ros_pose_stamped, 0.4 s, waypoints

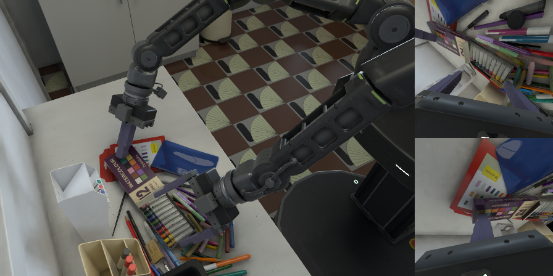R 728 -344 59, 49 29 -82, -50 86 1, 0. L 686 -106 73, 68 -32 -66, -9 86 -50, 110. Camera 782 229 762, -30 -56 -77, -88 47 1
right_pose: {position: {x: 0.7281, y: -0.3442, z: 0.0591}, orientation: {x: -0.247, y: 0.921, z: 0.081, w: 0.289}}
right_gripper: {position: 0.0000}
left_pose: {position: {x: 0.6859, y: -0.1058, z: 0.0730}, orientation: {x: -0.136, y: 0.902, z: -0.227, w: 0.342}}
left_gripper: {position: 0.1100}

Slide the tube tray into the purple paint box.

right_pose: {position: {x: 0.7282, y: -0.3452, z: 0.0489}, orientation: {x: -0.247, y: 0.921, z: 0.079, w: 0.290}}
right_gripper: {position: 0.0003}
left_pose: {position: {x: 0.6857, y: -0.1062, z: 0.0608}, orientation: {x: -0.137, y: 0.901, z: -0.227, w: 0.342}}
